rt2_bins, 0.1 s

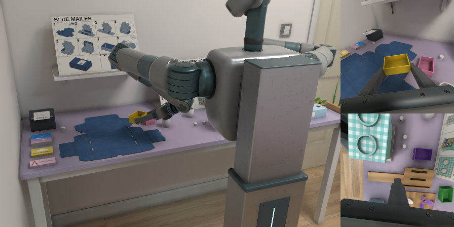R 569 -324 158, 0 0 -100, 100 -2 0, 0. L 555 263 83, 65 59 -48, 68 -73 1, 82. Base. Camera -929 627 762, 87 -30 -39, -32 -95 1

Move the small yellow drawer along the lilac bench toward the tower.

0 128 128 128 128 128 128 255 119 111 131 129 127 120 98 128 128 128
